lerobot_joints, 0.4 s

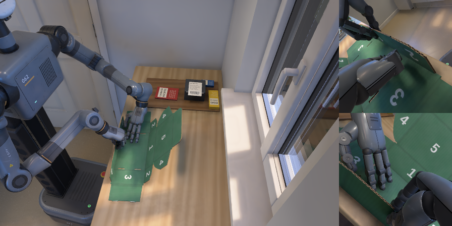R joints 11 27 -60 121 -2 -81 52, 398 3 879, -10 -2 -99, 95 29 -10, 0, tips 17 36 124, 24 50 125, 6 50 124, -13 48 120. L joints 8 37 -27 106 66 -78 -63, 439 164 821, 0 6 -100, 6 100 6, 41, tips 62 -91 68, 33 -144 95, 6 -152 102, -22 -147 94. Torso joints 740. Base. Camera 818 -641 1896, -16 65 -74, 97 24 0
{"right_j1.pos": 10.7, "right_j2.pos": 26.6, "right_j3.pos": -60.3, "right_j4.pos": 120.6, "right_j5.pos": -1.7, "right_j6.pos": -81.3, "right_j7.pos": 51.8, "right_grip.pos": 0, "right_thumb_x.pos": 17.0, "right_thumb_y.pos": 36.1, "right_thumb_z.pos": 123.7, "right_index_x.pos": 23.7, "right_index_y.pos": 49.8, "right_index_z.pos": 124.7, "right_middle_x.pos": 5.6, "right_middle_y.pos": 50.2, "right_middle_z.pos": 123.9, "right_ring_x.pos": -12.6, "right_ring_y.pos": 47.5, "right_ring_z.pos": 120.3, "left_j1.pos": 7.6, "left_j2.pos": 36.7, "left_j3.pos": -26.6, "left_j4.pos": 106.1, "left_j5.pos": 65.7, "left_j6.pos": -78.1, "left_j7.pos": -62.6, "left_grip.pos": 43, "left_thumb_x.pos": 61.7, "left_thumb_y.pos": -90.5, "left_thumb_z.pos": 68.3, "left_index_x.pos": 33.5, "left_index_y.pos": -143.9, "left_index_z.pos": 95.4, "left_middle_x.pos": 5.6, "left_middle_y.pos": -152.4, "left_middle_z.pos": 101.9, "left_ring_x.pos": -22.2, "left_ring_y.pos": -147.3, "left_ring_z.pos": 93.6, "t1.pos": 740.1, "forward.pos": 0.0, "left.pos": 0.0, "turn_left.pos": 0.0}

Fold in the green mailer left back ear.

{"right_j1.pos": 10.6, "right_j2.pos": 26.6, "right_j3.pos": -60.5, "right_j4.pos": 119.3, "right_j5.pos": -1.9, "right_j6.pos": -80.8, "right_j7.pos": 52.0, "right_grip.pos": 0, "right_thumb_x.pos": 21.2, "right_thumb_y.pos": 65.8, "right_thumb_z.pos": 110.7, "right_index_x.pos": 22.8, "right_index_y.pos": 34.7, "right_index_z.pos": 117.5, "right_middle_x.pos": 5.6, "right_middle_y.pos": 49.5, "right_middle_z.pos": 123.6, "right_ring_x.pos": -12.8, "right_ring_y.pos": 46.1, "right_ring_z.pos": 119.2, "left_j1.pos": -5.5, "left_j2.pos": 42.8, "left_j3.pos": -11.7, "left_j4.pos": 114.5, "left_j5.pos": 69.7, "left_j6.pos": -76.6, "left_j7.pos": -58.4, "left_grip.pos": 43, "left_thumb_x.pos": 61.2, "left_thumb_y.pos": -90.5, "left_thumb_z.pos": 68.5, "left_index_x.pos": 33.3, "left_index_y.pos": -145.5, "left_index_z.pos": 92.2, "left_middle_x.pos": 5.6, "left_middle_y.pos": -152.0, "left_middle_z.pos": 103.0, "left_ring_x.pos": -22.1, "left_ring_y.pos": -147.5, "left_ring_z.pos": 93.7, "t1.pos": 739.1, "forward.pos": 0.0, "left.pos": 0.0, "turn_left.pos": 0.0}
